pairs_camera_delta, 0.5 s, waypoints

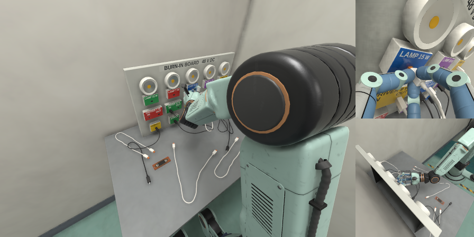R 93 -155 676, 17 -61 78, 99 9 -14, 5, tips 0 -8 143, 11 4 144, -11 4 144. Base. Head -31 39. Camera 1344, 0 -78 -63

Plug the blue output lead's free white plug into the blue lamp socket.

position x=-6 y=-9 z=+13 rotation rx=-0.1 ry=-0.1 rz=-0.1 grip=+6 thumb thumb_x=+0 thumb_y=+9 thumb_z=-5 index index_x=-30 index_y=-10 index_z=-24 middle middle_x=+31 middle_y=-9 middle_z=-24 | base forward=+0 left=+0 turn_left=+0.0 | head pan=+0.1 tilt=+0.0
